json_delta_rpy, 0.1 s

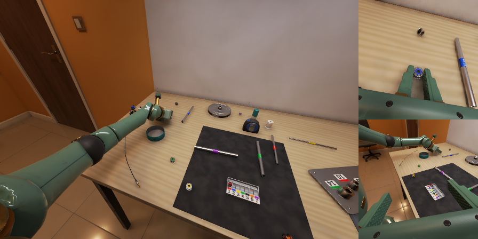R 372 -188 216, 27 90 -35, 96 -21 19, 110. L 778 416 13, 83 6 -55, 7 -100 0, 19. Base. Camera 195 41 471, 72 37 -59, 46 -89 0

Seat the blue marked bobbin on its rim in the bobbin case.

{"left": {"grip": 0.11}}
